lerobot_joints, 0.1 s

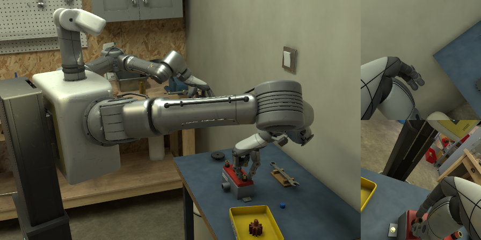R joints 87 73 -110 96 -41 71 59, 484 -279 84, 1 0 -100, -74 67 0, 4, tips 16 36 134, 18 65 136, 7 47 72, -11 45 63. L joints 73 62 -68 130 55 -74 71, 604 128 182, 0 0 -100, -95 31 0, 69, tips 12 -8 134, 25 -93 136, 7 -93 135, -11 -43 71. Torso joints 705. Base. Camera -232 -1016 692, 50 78 -37, 83 -55 -4
{"right_j1.pos": 86.9, "right_j2.pos": 73.2, "right_j3.pos": -109.7, "right_j4.pos": 96.1, "right_j5.pos": -41.1, "right_j6.pos": 71.4, "right_j7.pos": 59.2, "right_grip.pos": 4, "right_thumb_x.pos": 16.2, "right_thumb_y.pos": 36.4, "right_thumb_z.pos": 134.2, "right_index_x.pos": 18.0, "right_index_y.pos": 65.4, "right_index_z.pos": 135.8, "right_middle_x.pos": 6.7, "right_middle_y.pos": 47.4, "right_middle_z.pos": 71.8, "right_ring_x.pos": -10.7, "right_ring_y.pos": 44.7, "right_ring_z.pos": 62.8, "left_j1.pos": 73.2, "left_j2.pos": 62.0, "left_j3.pos": -67.9, "left_j4.pos": 129.9, "left_j5.pos": 54.7, "left_j6.pos": -73.7, "left_j7.pos": 70.5, "left_grip.pos": 66, "left_thumb_x.pos": 11.6, "left_thumb_y.pos": -8.3, "left_thumb_z.pos": 134.2, "left_index_x.pos": 25.4, "left_index_y.pos": -93.2, "left_index_z.pos": 135.6, "left_middle_x.pos": 6.9, "left_middle_y.pos": -93.0, "left_middle_z.pos": 135.5, "left_ring_x.pos": -10.9, "left_ring_y.pos": -43.5, "left_ring_z.pos": 71.0, "t1.pos": 705.3, "forward.pos": 0.0, "left.pos": 0.0, "turn_left.pos": 0.0}

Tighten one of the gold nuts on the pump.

{"right_j1.pos": 90.0, "right_j2.pos": 65.9, "right_j3.pos": -110.3, "right_j4.pos": 92.9, "right_j5.pos": -49.2, "right_j6.pos": 84.4, "right_j7.pos": 41.5, "right_grip.pos": 10, "right_thumb_x.pos": 15.2, "right_thumb_y.pos": 31.4, "right_thumb_z.pos": 134.1, "right_index_x.pos": 16.6, "right_index_y.pos": 70.4, "right_index_z.pos": 135.3, "right_middle_x.pos": 6.7, "right_middle_y.pos": 47.4, "right_middle_z.pos": 75.3, "right_ring_x.pos": -10.7, "right_ring_y.pos": 43.7, "right_ring_z.pos": 66.8, "left_j1.pos": 73.2, "left_j2.pos": 62.1, "left_j3.pos": -67.9, "left_j4.pos": 130.1, "left_j5.pos": 54.7, "left_j6.pos": -73.7, "left_j7.pos": 70.6, "left_grip.pos": 66, "left_thumb_x.pos": 11.3, "left_thumb_y.pos": -8.5, "left_thumb_z.pos": 134.2, "left_index_x.pos": 25.4, "left_index_y.pos": -93.4, "left_index_z.pos": 135.6, "left_middle_x.pos": 6.8, "left_middle_y.pos": -93.2, "left_middle_z.pos": 135.5, "left_ring_x.pos": -10.9, "left_ring_y.pos": -43.3, "left_ring_z.pos": 70.6, "t1.pos": 705.3, "forward.pos": 0.0, "left.pos": 0.0, "turn_left.pos": 0.0}
